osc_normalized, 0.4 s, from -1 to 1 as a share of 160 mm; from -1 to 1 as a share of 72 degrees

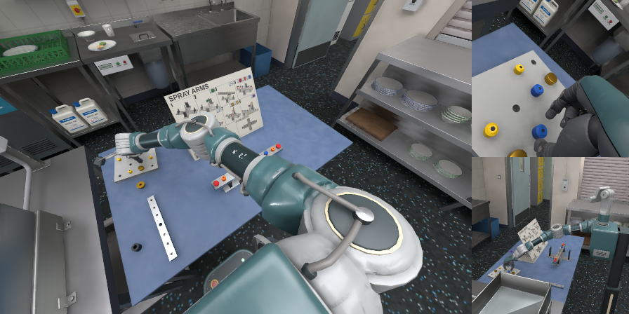R 727 92 46, 6 0 -100, 99 13 6, 17, tips 15 25 124, 15 69 126, 6 43 74, -10 41 66, -21 39 59. Base. Head -35 54. Camera 115 -43 651, 48 -33 -81, -57 -82 0

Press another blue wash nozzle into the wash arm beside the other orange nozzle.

[0.001, 0.000, -0.054, 0.001, 0.003, 0.000, 0.86, 0.000, 0.039, -0.001, 0.002, -0.056, 0.001, 0.000, 0.000, 0.000, 0.000, 0.000, 0.000, 0.000, 0.000, 0.000, 0.000, 0.000, 0.000, 0.000, 0.000]
